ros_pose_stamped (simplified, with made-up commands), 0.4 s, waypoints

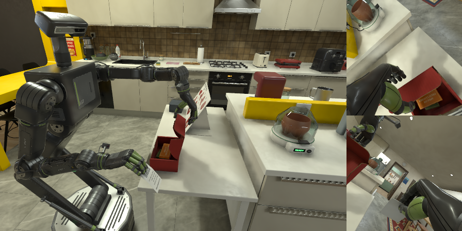R 447 -271 903, 81 0 -58, 58 0 81, 0, tips 15 39 123, 21 51 125, 4 52 124, -12 53 122, -27 50 109. L 581 10 987, -37 -1 -93, -93 -1 37, 63, tips 15 -8 124, 21 -86 125, 4 -86 125, -13 -86 122, -27 -89 109. Base. Camera 606 -810 1394, -8 90 -43, 99 10 2
right_pose: {position: {x: 0.4474, y: -0.2710, z: 0.9031}, orientation: {x: 0.629, y: 0.629, z: 0.322, w: 0.325}}
right_gripper: {position: 0.0000}
right_thumb: {thumb_x: 0.0149, thumb_y: 0.0390, thumb_z: 0.1233}
right_index: {index_x: 0.0208, index_y: 0.0513, index_z: 0.1249}
right_middle: {middle_x: 0.0042, middle_y: 0.0517, middle_z: 0.1241}
right_ring: {ring_x: -0.0122, ring_y: 0.0525, ring_z: 0.1215}
right_little: {little_x: -0.0272, little_y: 0.0495, little_z: 0.1094}
left_pose: {position: {x: 0.5808, y: 0.0096, z: 0.9871}, orientation: {x: 0.698, y: -0.690, z: -0.133, w: 0.137}}
left_gripper: {position: 0.0627}
left_thumb: {thumb_x: 0.0151, thumb_y: -0.0081, thumb_z: 0.1245}
left_index: {index_x: 0.0211, index_y: -0.0856, index_z: 0.1254}
left_middle: {middle_x: 0.0041, middle_y: -0.0859, middle_z: 0.1254}
left_ring: {ring_x: -0.0128, ring_y: -0.0857, ring_z: 0.1219}
left_little: {little_x: -0.0273, little_y: -0.0885, little_z: 0.1094}
base: {forward: 0.0000, left: 0.0000, turn_left: 0.000}

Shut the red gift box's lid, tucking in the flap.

right_pose: {position: {x: 0.4464, y: -0.2708, z: 0.9039}, orientation: {x: 0.629, y: 0.629, z: 0.322, w: 0.326}}
right_thumb: {thumb_x: 0.0149, thumb_y: 0.0409, thumb_z: 0.1229}
right_index: {index_x: 0.0204, index_y: 0.0483, index_z: 0.1240}
right_middle: {middle_x: 0.0043, middle_y: 0.0500, middle_z: 0.1232}
right_little: {little_x: -0.0272, little_y: 0.0494, little_z: 0.1094}
left_pose: {position: {x: 0.5858, y: 0.0092, z: 0.9838}, orientation: {x: 0.698, y: -0.691, z: -0.131, w: 0.134}}
left_gripper: {position: 0.0618}
left_thumb: {thumb_x: 0.0153, thumb_y: -0.0082, thumb_z: 0.1245}
left_index: {index_x: 0.0210, index_y: -0.0853, index_z: 0.1255}
left_middle: {middle_x: 0.0041, middle_y: -0.0853, middle_z: 0.1254}
left_ring: {ring_x: -0.0127, ring_y: -0.0850, ring_z: 0.1210}
left_little: {little_x: -0.0272, little_y: -0.0886, little_z: 0.1096}
base: {forward: -0.0001, left: 0.0000, turn_left: 0.000}
